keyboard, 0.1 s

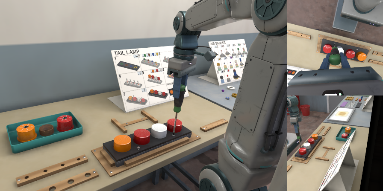R 137 278 688, 1 100 1, -59 1 -81, 31. Base. Camera 1351, 2 40 92, 100 -6 0

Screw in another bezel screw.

> r4 q2 x10
